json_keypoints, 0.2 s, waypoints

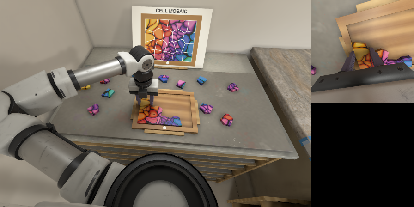R 617 85 55, 0 0 -100, 2 -100 0, 45. Base. Head 5 53. Camera 244 7 547, 60 5 -80, 9 -100 0
{"arm": {"points": [617.0, 85.1, 175.0, 616.6, 117.1, 54.9, 617.7, 52.6, 55.0]}, "base": [0.0, 0.0, 0.000], "head": [0.091, 0.927]}

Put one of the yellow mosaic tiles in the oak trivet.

{"arm": {"points": [616.3, 85.8, 172.4, 615.9, 115.4, 52.4, 616.9, 55.8, 52.5]}, "base": [-0.1, -0.1, 0.000], "head": [0.089, 0.925]}
